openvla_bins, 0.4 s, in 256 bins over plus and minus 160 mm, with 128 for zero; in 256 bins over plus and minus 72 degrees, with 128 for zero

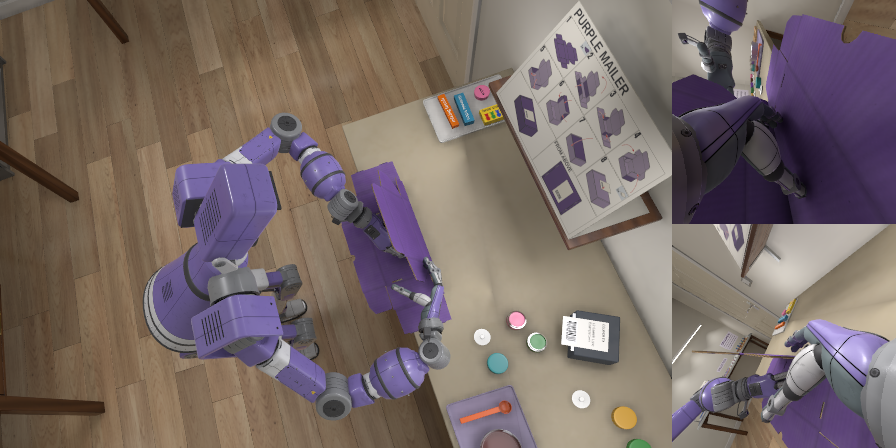R 206 138 1484, -64 -64 43, 77 -59 26, 96, tips 15 -12 123, 21 106 124, 4 106 126, -15 106 122. L 193 43 1659, 75 1 66, -34 -85 40, 96, tips 15 12 123, 21 -107 124, 4 -106 125, -13 -107 122. Base. Camera 1599, -15 -34 -93

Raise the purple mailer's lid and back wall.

181 113 111 142 92 148 255 128 128 128 128 128 128 128 128 128 129 128 128 128 128 128 128 128 128 236 128 128 128 128 129 128 128 128 128 128 128 128 128 128 128
